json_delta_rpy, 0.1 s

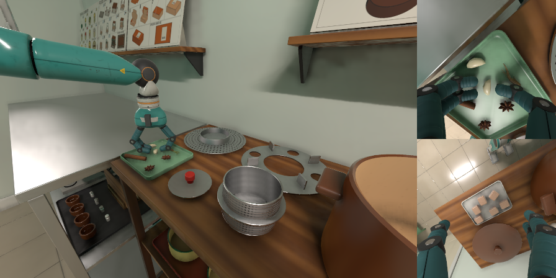R 369 -393 200, 0 0 -100, 43 90 0, 126, tips 0 -75 146, 12 74 147, -12 74 147. L 410 500 8, -1 1 -100, 74 -67 -2, 26, tips 0 22 129, 12 -21 131, -12 -21 131. Base. Head 42 25. Camera 177 61 271, 67 60 -42, 67 -74 0

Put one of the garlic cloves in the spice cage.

{}
